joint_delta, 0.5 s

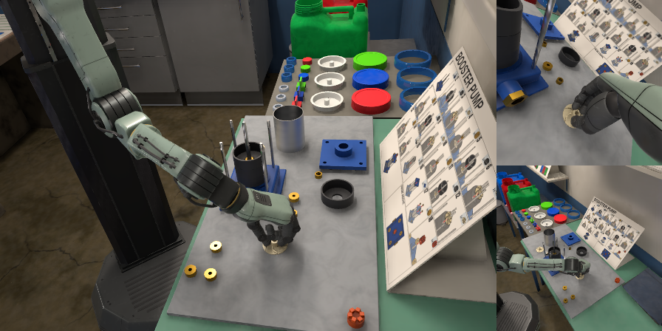R joints -12 20 75 32 -75 -61, 610 227 836, 0 0 -100, 34 94 0, 12, tips 19 40 149, 31 71 150, 8 72 150, -13 48 73. Torso joints 730. Base. Camera 1186 -53 1548, -73 31 -61, 48 87 -13

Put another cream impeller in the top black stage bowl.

R500498524498482511488t501505499i499498499m500498499r500502496 B500500500
